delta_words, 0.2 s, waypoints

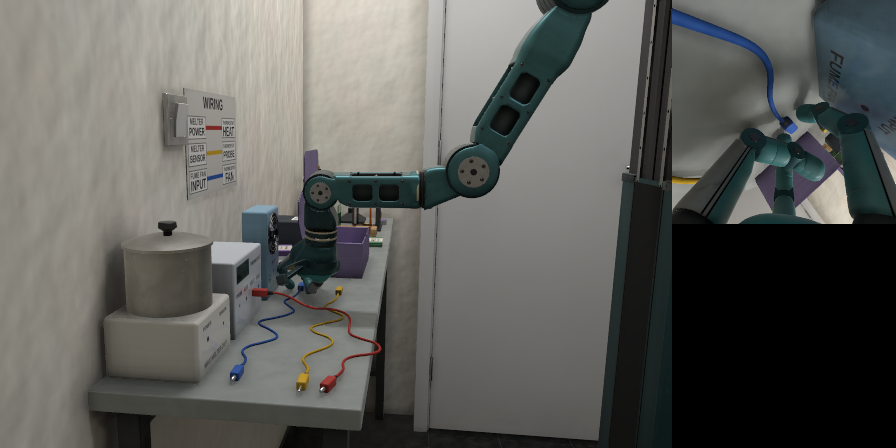R -66 322 1121, -27 71 65, -28 -70 66, 35, tips 0 29 106, 21 12 152, -21 12 152. Base. Camera 1130, 0 17 99, 100 -1 0

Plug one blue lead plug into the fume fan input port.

R right 0 close 19t500500499i484491492m515491493 B500500500
